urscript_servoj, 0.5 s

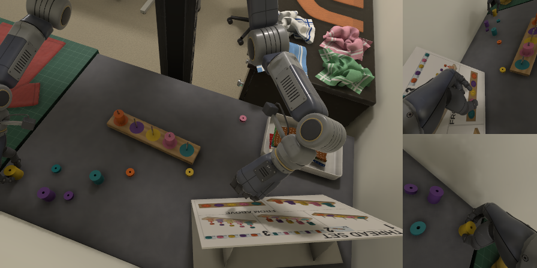R joints 32 37 -34 47 21 -40 -1, 639 -340 28, 4 -1 -100, 99 -12 4, 23, tips 15 27 124, 24 65 125, 6 64 125, -10 43 56, -22 42 51. L joints 27 50 -13 47 41 -87 -65, 599 306 147, -11 2 -99, -64 76 8, 14, tips 15 -26 125, 15 -67 125, 6 -43 74, -10 -40 66, -21 -39 59. Torso joints 717. Base. Camera 819 173 740, -50 1 -87, -14 99 9
servoj([0.5583, 0.6508, -0.5961, 0.8144, 0.3646, -0.7038, -0.0210]) # right
rq_move(194) # right
set_thumb([0.015, 0.027, 0.124]) # right
set_index([0.024, 0.065, 0.125]) # right
set_middle([0.006, 0.064, 0.125]) # right
set_ring([-0.010, 0.043, 0.056]) # right
set_little([-0.022, 0.042, 0.051]) # right
servoj([0.4681, 0.8783, -0.2221, 0.8165, 0.7129, -1.5102, -1.1386]) # left
rq_move(218) # left
set_thumb([0.015, -0.026, 0.125]) # left
set_index([0.015, -0.067, 0.125]) # left
set_middle([0.006, -0.043, 0.074]) # left
set_ring([-0.010, -0.040, 0.066]) # left
set_little([-0.021, -0.039, 0.059]) # left
set_torso([0.717])
set_base([0.000, 0.000, 0.0000])

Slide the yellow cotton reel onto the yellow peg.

servoj([0.5983, 0.6343, -0.6031, 1.0274, 0.3274, -0.8872, 0.0203]) # right
rq_move(233) # right
set_thumb([0.017, 0.049, 0.117]) # right
set_index([0.022, 0.055, 0.122]) # right
set_middle([0.006, 0.053, 0.120]) # right
set_ring([-0.010, 0.043, 0.055]) # right
set_little([-0.021, 0.041, 0.051]) # right
servoj([0.4682, 0.8777, -0.2221, 0.8159, 0.7129, -1.5093, -1.1394]) # left
set_thumb([0.015, -0.027, 0.125]) # left
set_base([0.000, 0.000, -0.0003])
